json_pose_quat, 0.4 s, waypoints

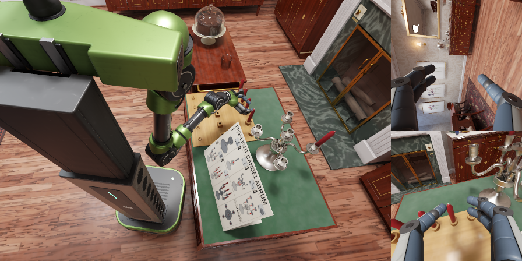R 367 -563 981, 4 -88 -48, -100 -5 0, 38, tips 0 -28 146, 12 27 147, -12 27 146. L 501 326 1083, 95 24 -18, -17 -4 -98, 80, tips 0 49 146, 12 -48 147, -12 -48 147. Base. Camera -347 -345 1817, 53 5 -85, 12 -99 2
{"right": {"position": [0.367, -0.563, 0.981], "rotation": [0.353, 0.624, -0.592, 0.368], "gripper": 0.038, "thumb": [0.000, -0.028, 0.146], "index": [0.012, 0.027, 0.147], "middle": [-0.012, 0.027, 0.146]}, "left": {"position": [0.501, 0.326, 1.083], "rotation": [0.506, -0.605, 0.473, -0.392], "gripper": 0.080, "thumb": [0.000, 0.049, 0.146], "index": [0.012, -0.048, 0.147], "middle": [-0.012, -0.048, 0.147]}, "base": [0.000, 0.000, 0.000]}

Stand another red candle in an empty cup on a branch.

{"right": {"position": [0.390, -0.559, 0.914], "rotation": [0.339, 0.635, -0.587, 0.370], "gripper": 0.037}, "left": {"index": [0.012, -0.048, 0.146], "middle": [-0.012, -0.048, 0.146]}}
